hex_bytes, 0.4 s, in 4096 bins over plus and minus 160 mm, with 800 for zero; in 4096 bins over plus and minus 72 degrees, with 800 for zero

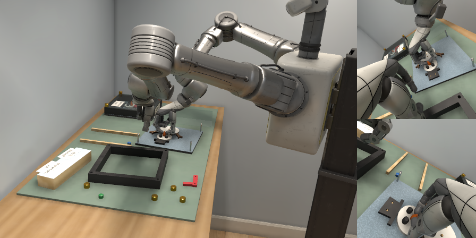R -19 600 1424, -3 99 -13, -97 0 24, 0, tips 18 39 122, 19 62 124, 7 47 80, -11 44 71. L -82 517 1265, 0 100 0, 0 0 -100, 13, tips 16 -30 122, 18 -72 123, 7 -47 80, -11 -43 71. Base. Camera 635, 2 35 94, 100 -6 0

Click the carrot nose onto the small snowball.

7FF7FF7FC800800800FF781E91977483570274E8017FF7D78007FD7E2800800800800800800DF6800800800800800800800800800800800800800800800
